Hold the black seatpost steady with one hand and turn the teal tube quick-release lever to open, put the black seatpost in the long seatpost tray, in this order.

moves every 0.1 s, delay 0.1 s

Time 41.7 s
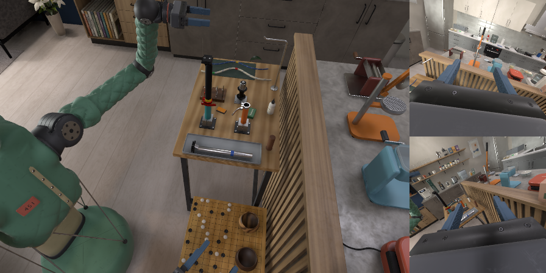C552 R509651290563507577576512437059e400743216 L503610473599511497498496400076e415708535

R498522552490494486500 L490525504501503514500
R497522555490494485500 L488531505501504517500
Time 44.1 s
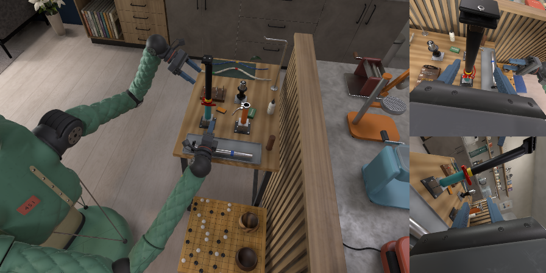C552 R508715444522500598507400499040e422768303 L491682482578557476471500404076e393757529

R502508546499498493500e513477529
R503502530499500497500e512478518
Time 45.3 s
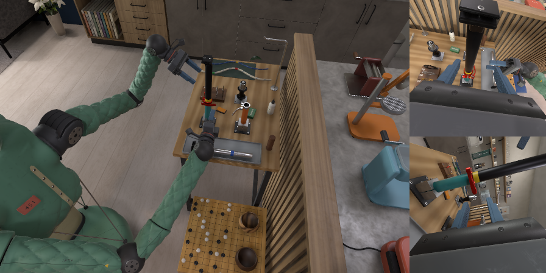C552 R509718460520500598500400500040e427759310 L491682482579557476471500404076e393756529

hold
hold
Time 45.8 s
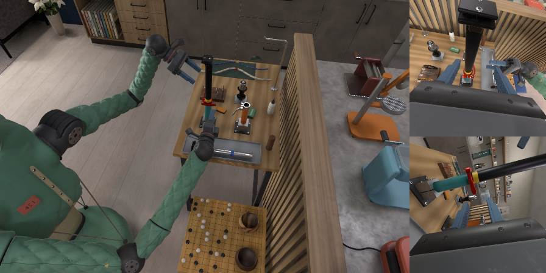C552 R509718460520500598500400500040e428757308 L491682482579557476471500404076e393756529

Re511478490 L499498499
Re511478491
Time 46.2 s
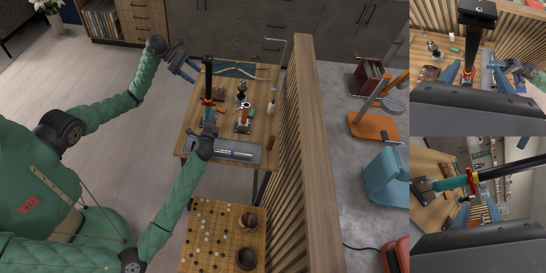C552 R509718460520500598500400500040e432750303 L491682482579557476471500404076e393756529

Re507482497
R498498500500500499492e506484499 L498498500500500500482
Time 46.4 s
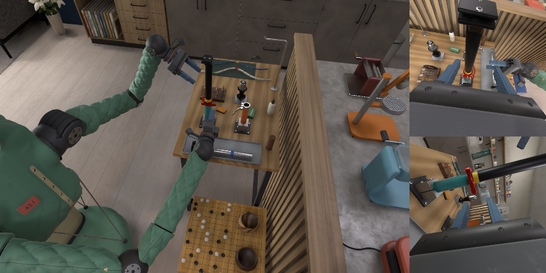C552 R509718460520500598500400500040e434744300 L491682482579557476471500404076e393756529

R498499503500501499500e505487503 L501501501
R499500508500504500500e505487507 L504504503
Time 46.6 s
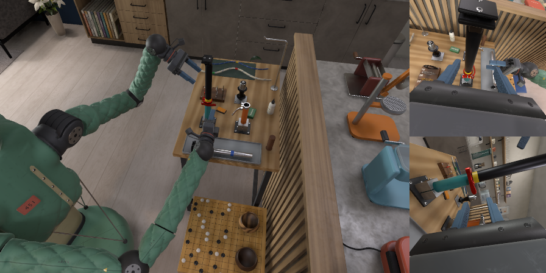C552 R509718460520500598500400500040e436740298 L491682482578557476471500404075e393756529

R499501516500507500500 L508508505
R498501522500509500500 L511511506500501500500
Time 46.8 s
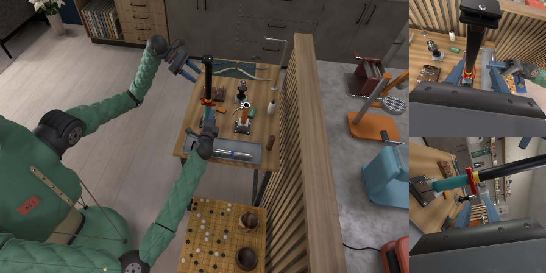C552 R509718461523500597500400500032e437736298 L492683483578557476471500404058e392757529

R499501524500509500500 L514514505
R500501523500508499500e510443525 L516515503
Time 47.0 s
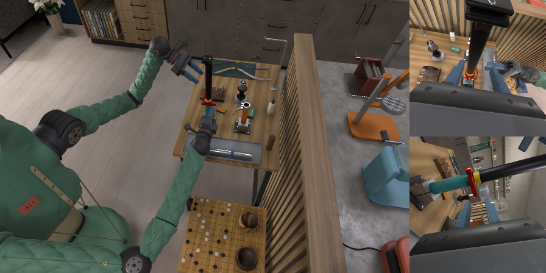C552 R509719466529500596500400500032e440725299 L495686484578558476471500404058e392758528

R502501523500506500500e504469532 L516514499
R505500522500504500500e500495534 L516512496
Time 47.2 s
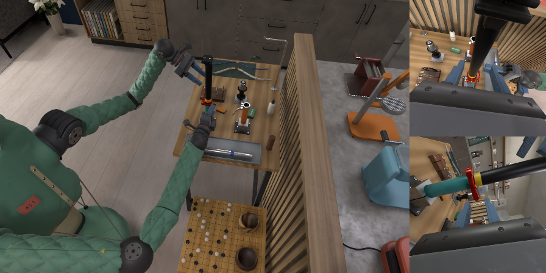C552 R510720472535499594499400499032e443710303 L499689485578558475470500405058e391760528

R505499517e498508528 L513508495
R503498512e497514521 L508504496
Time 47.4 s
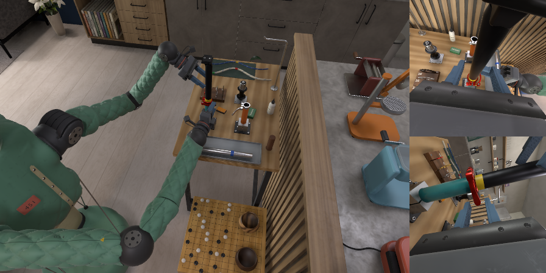C552 R512720477538499593500400499032e443706309 L503693485578558475470500405058e391760528

R501497505e498514515 L503501497
Re498513509
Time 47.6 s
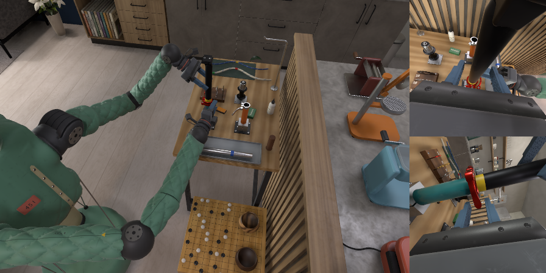C552 R513720479538499593499400499032e443706312 L505694484578558476470500405058e391760527

Re498513506
R498498499499500500468e498514506 L498498500501500500460
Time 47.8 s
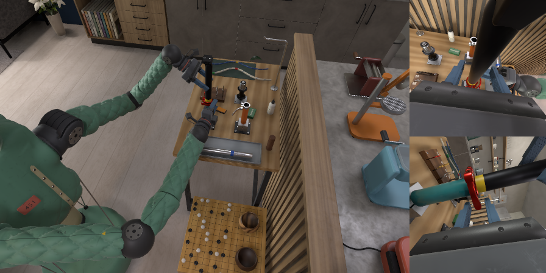C552 R513720480538499593499400499032e443706313 L506694483578558476470500404058e391760527

R498498500e498514507 L498498500501500500460
Re498514507 L499498499500500500460
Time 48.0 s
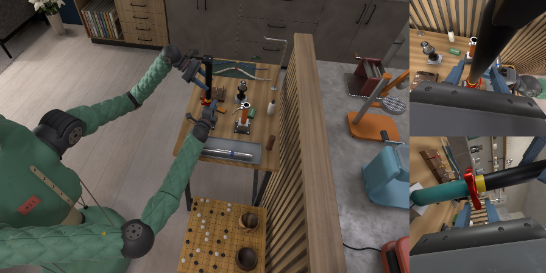C552 R513720480538500593500400500032e443706313 L505694484578558476470500404058e391760528

L499498499500500500460
L499497500500500499469
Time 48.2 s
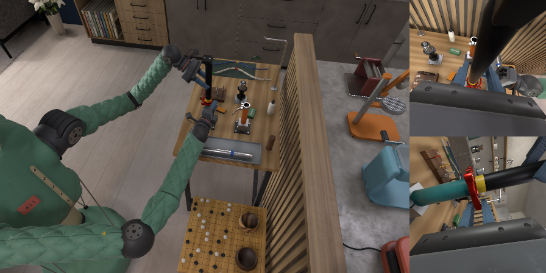C552 R513720480538500593500400500015e443706313 L505694483578558476470500404031e391760528

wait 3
R497498498
R497498496
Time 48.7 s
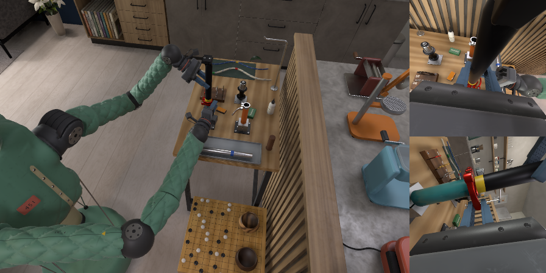C552 R513720480538500593500400500015e443706313 L505694483578558476470500405031e391760528

R496498493
R495498490
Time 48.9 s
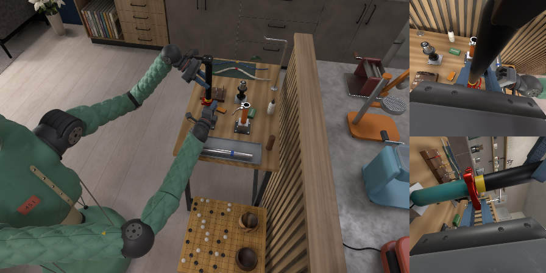C552 R513720480538500593500400500015e443706313 L505694483578558476470500405031e391760528

R493498487
R491498484
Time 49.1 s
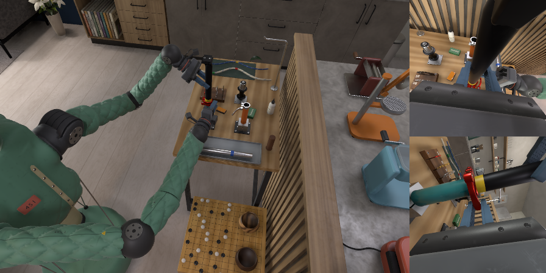C552 R513720480538500592500400500015e443705312 L505694483578558476470500405031e391760528

R489498483
R487498484 L499497500
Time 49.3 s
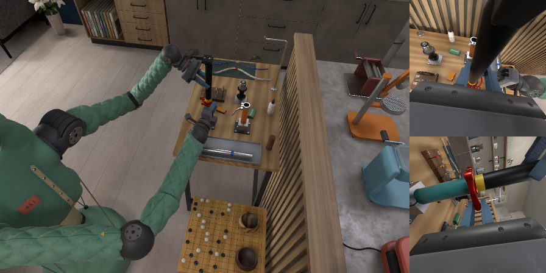C552 R511720476538500592500400500015e443700306 L505694483578558476470500405031e391760527

R489498491
R490498493501501500500 L499498499500501500500
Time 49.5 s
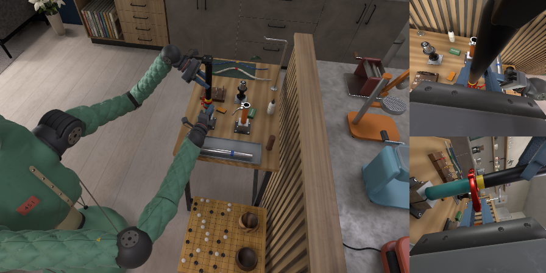C552 R508720472537501593500400501015e443699304 L505694483578558476471500404031e391760527

R485498492
R481498492
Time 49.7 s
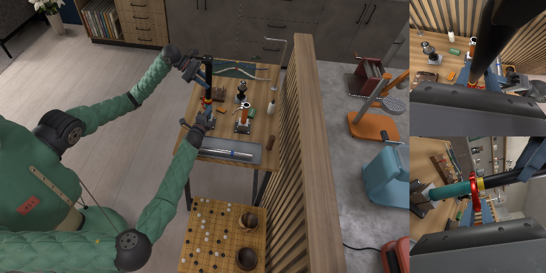C552 R505720470538500592500400500015e444694301 L505695484578558475470500405031e391760527

R477498494 L499497500
R476499496
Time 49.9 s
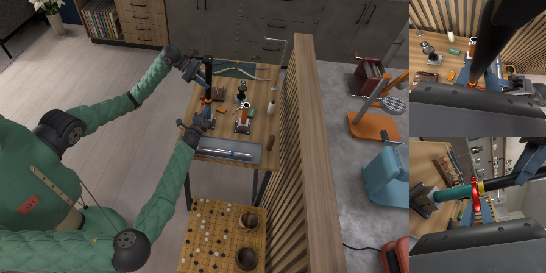C552 R502720470539500592500400500015e444692301 L505695483578558475470500405031e391760528

R476499499
R477499501
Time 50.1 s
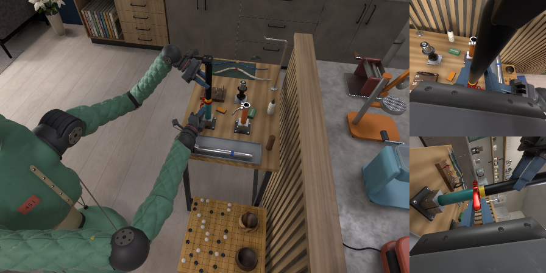C552 R497720470539500592500400500015e444687300 L505695484578558475470500405031e391760528

R478499503
R480499504e500504506
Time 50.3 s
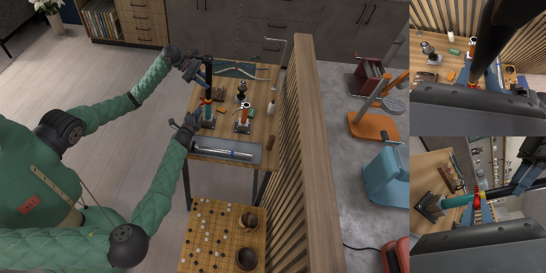C552 R493720471539500592500400500015e443683302 L505695483578558475470500405031e391760528

R482499504e501508508
R485499503e501506508
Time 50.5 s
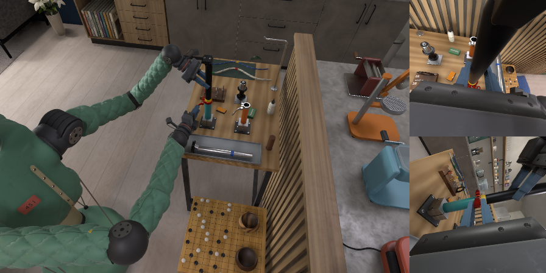C552 R491720472539500592500400500015e443682303 L505695483578558475470500405031e391760528

R488499501e500504504
R490499499e500506502 L499497499
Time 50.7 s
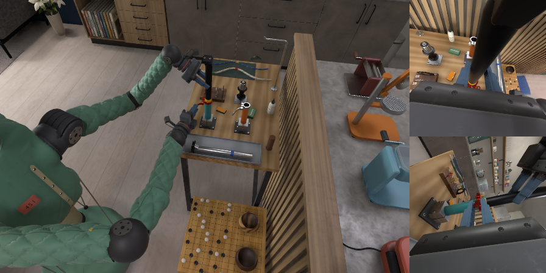C552 R489720474539500592500400500015e443681304 L505695483578558475470500405031e391760527

R491499498e501509503
Re501510501
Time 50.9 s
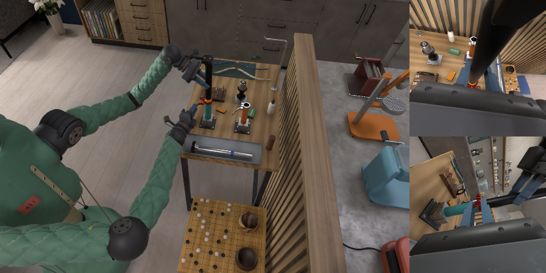C552 R488720474539500592500400500016e443681305 L505695483578558476470500405031e391760527

hold
hold
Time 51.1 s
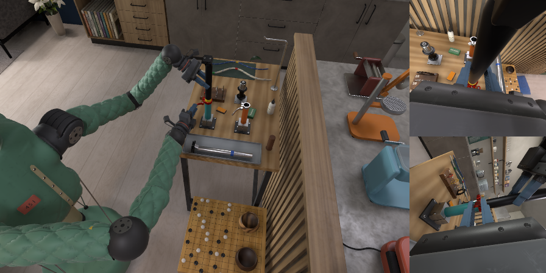C552 R488720474539500592500400500015e443681305 L505695483578558475470500405031e391760527

R492499497500499500519
hold
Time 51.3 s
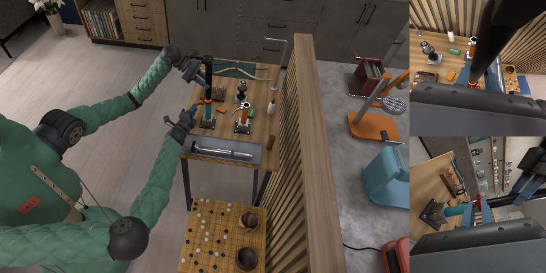C552 R488720474539500592500400500015e443681305 L505695483578558475470500405031e391760527

hold
hold
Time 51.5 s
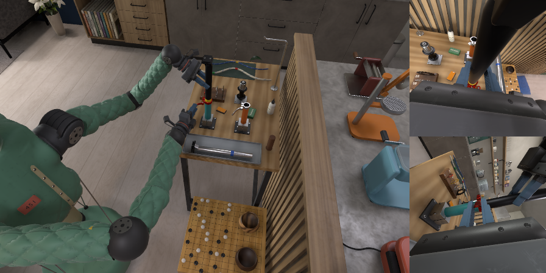C552 R487720475539500592500400500028e443681305 L505695483578558476470500405031e391760528

L499497500
R499499500500499500500
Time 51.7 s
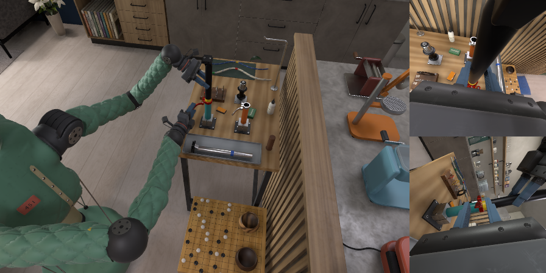C552 R486720474539500592500400500034e443681304 L505694483578558476470500405031e391760528

R498498499 L499497500
R495497493 L499490500
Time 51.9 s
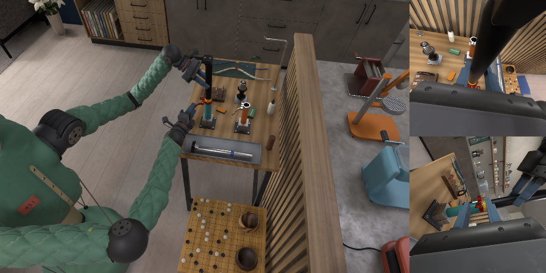C552 R486720474538500592500400500034e443682304 L505694483578558475470500405031e391760528

R492497485500500500516 L499481500
R489497472500501503500 L499470499
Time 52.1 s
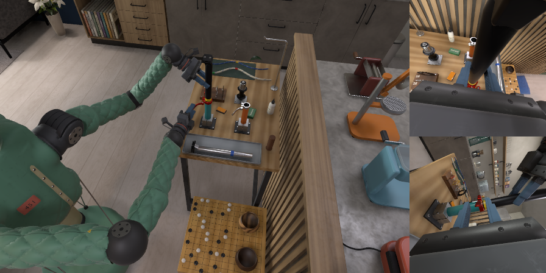C552 R485720472538500592500400500034e443681303 L505693483578558475470500405031e391759528

R488497461499501507500 L499463499
R490495456498502514500 L499455499
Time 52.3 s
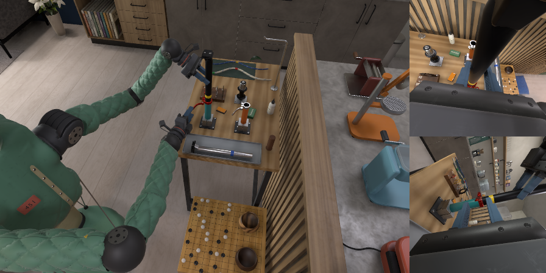C552 R483720465539502592503400500048e443678298 L505687483577559475470500405032e394755529

R491493454497504520500 L498447500
R493492454496505522500 L497441500
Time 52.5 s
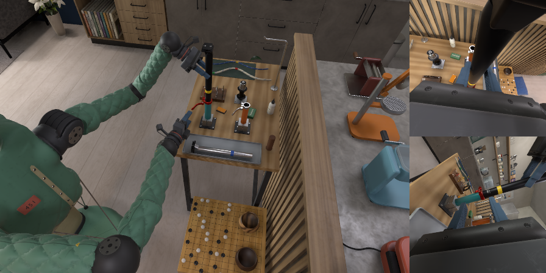C552 R482719455540508591516401502050e441672289 L506677483578558476470500405032e397748532

R494493458496505522500 L497442499499499499500
R496493460497506522500 L499451496493494502500
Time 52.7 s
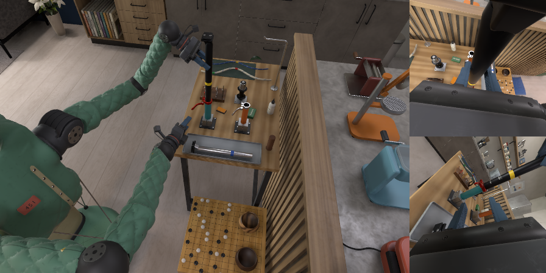C552 R480718445542518589532405504050e438661283 L505665483578558476470500405031e402738534

R497493461497508522500 L501465492488488505500
R497493462497509522500 L502482489483484507500
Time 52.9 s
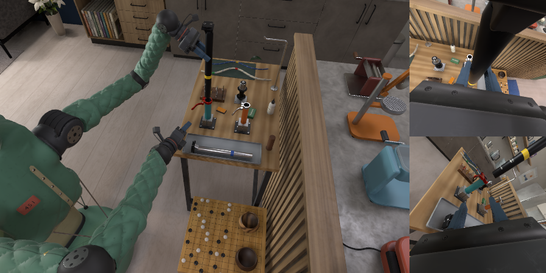C552 R479717436542526587548412503050e434651277 L506655482578558476476492403031e405728536

R496493461497509522500 L501494487480481508500e500482504
R496493462497510521500 L501503486479480509500e499488503
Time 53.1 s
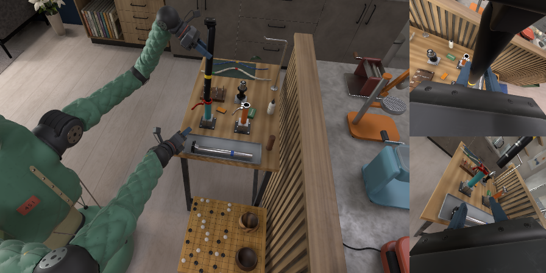C552 R479715426543537582565424500050e426634272 L507653479577560479494473404031e406720538

R496492462497510520500 L501506485479479509500
R497492463497511519500 L501508486479479509500
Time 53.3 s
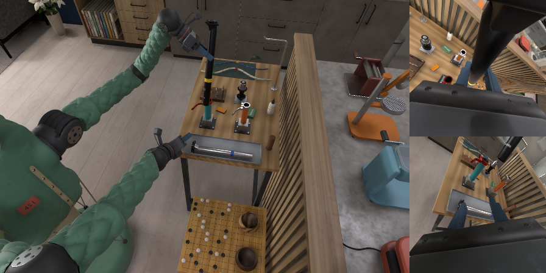C552 R478714419543544579574432497050e423629272 L507655477576562480507462408031e406718538

R496494467497510517500 L502509486480479508500
R497494475498508513500 L502511486480478508500
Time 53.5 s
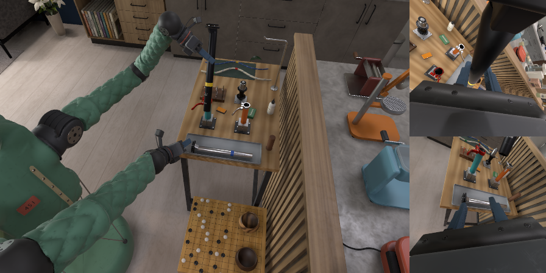C552 R478713412543551575582443492050e416619271 L508657474575564482525449418031e407717538

R498496484499505508500 L501512486480478508500
R499498492499503504500 L502512486479478508500
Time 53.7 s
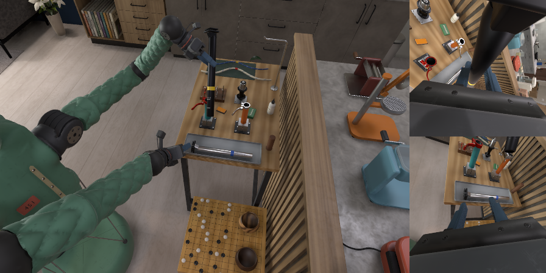C552 R477712407542555572586451488050e411611272 L508660471574566485541439432031e407715538

L502512486480478507500
L501513486480478507500
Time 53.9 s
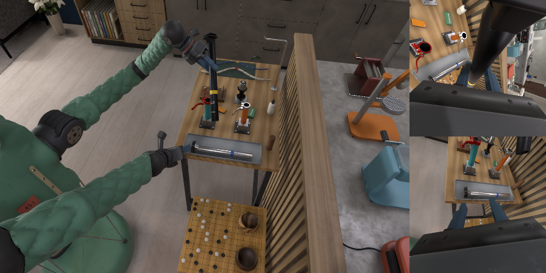C552 R478712406542557571587453487050e409608273 L510664467572568488558431456031e408713538

L501512486480477506500
R498498499 L501512486480477506500
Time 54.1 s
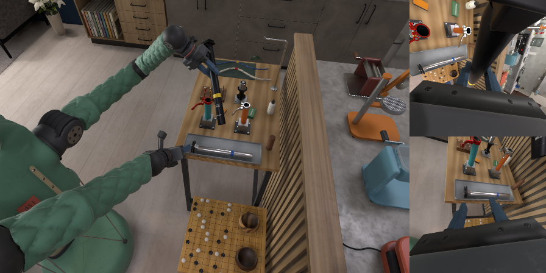C552 R478712406542557571587453487050e409608273 L510667465571570489565429472031e408713538

L500513485480477506500
L501512486481477506500
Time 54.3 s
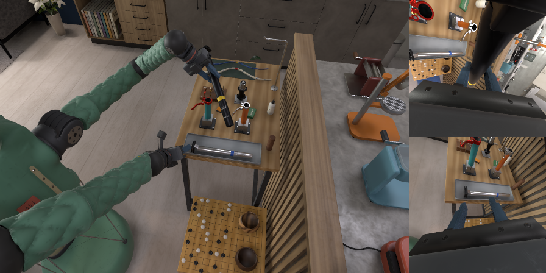C552 R477712406542557571587453487050e409608273 L511670462570571491571430495031e408711538

L501513486481476506500
L501513486481477505500
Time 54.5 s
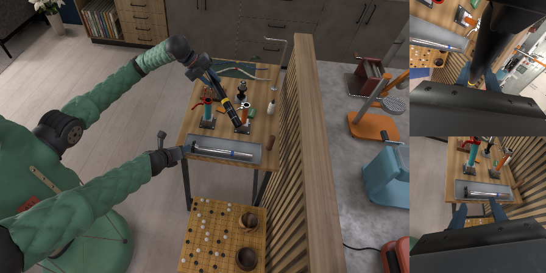C552 R477712406542557571587452487050e408608273 L512674458567574494573436524031e409707538

L501515486480476505500
L501516486481476505500
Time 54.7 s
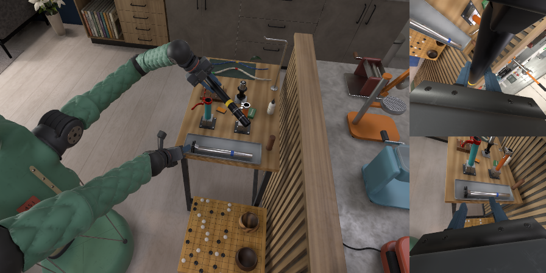C552 R477712406542557571587452487050e408608273 L512677456566575494570441540031e409707538

L501519486481476504500
L501522486482475504500e500490501
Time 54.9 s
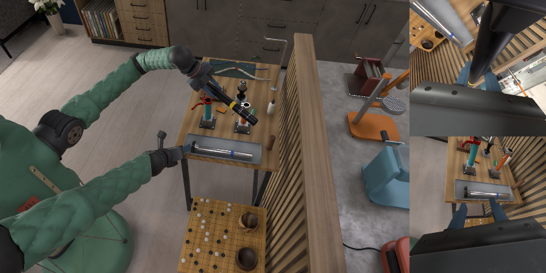C552 R477712406542557571587452487050e408608273 L513681453564577496562451561031e410704538

L501526486482475504500e501491500
L501533486482475504500e501498500
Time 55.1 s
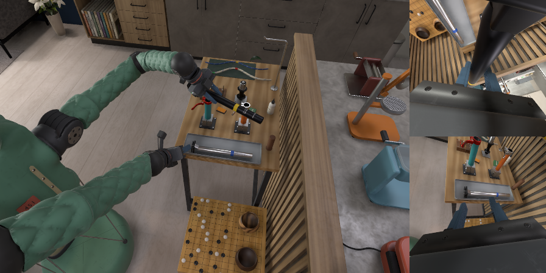C552 R477712406542557571587452487050e409608273 L514687450563578498550462578031e410702538

L501542488482476503500e499506500
L501549491486481502500e496514501
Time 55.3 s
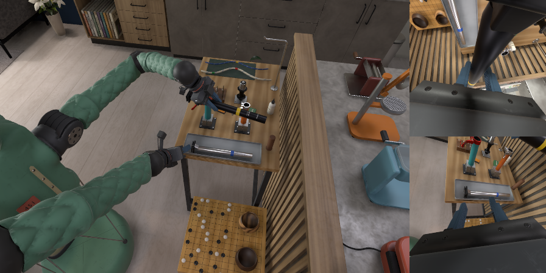C552 R477712406542557571587452487050e408608273 L514696447561580499534475591031e410701538

L500556494490486502500e494521501
L499556498494493501500e490528501
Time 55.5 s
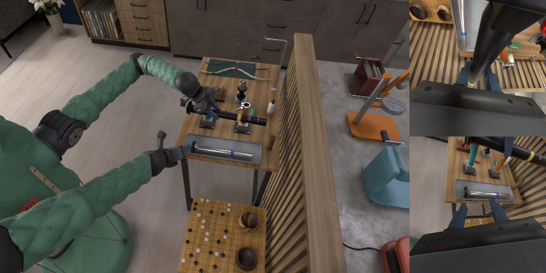C552 R477712406542557571587452487050e408608273 L515711445559581500519486597031e409707538

L499558501
L499556502500499500500
